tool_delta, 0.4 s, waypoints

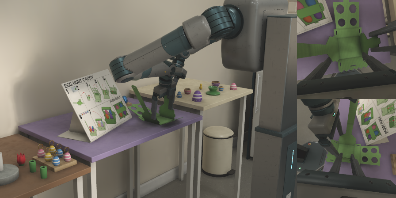R 98 531 2049, -35 86 -37, -73 -1 68, 33. L 75 597 1959, -7 96 27, 66 -16 73, 128. Base. Camera 661, 0 26 97, 100 0 0

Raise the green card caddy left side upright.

R500500502501500500491 L500528501497500500500 B500500500
